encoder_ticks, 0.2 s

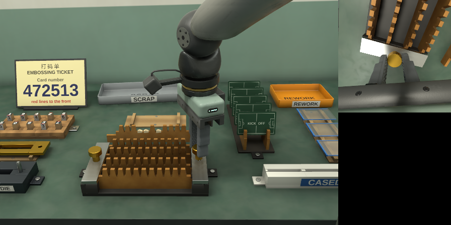R joints -17 6 21 119 -3 55 -72, 355 235 869, 0 0 -100, 93 36 0, 25. Torso joints 341. Camera -205 260 1239, 88 5 -47, 4 -100 -3
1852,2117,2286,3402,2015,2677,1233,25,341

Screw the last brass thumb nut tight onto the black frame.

1831,2115,2261,3407,2022,2669,1562,0,341
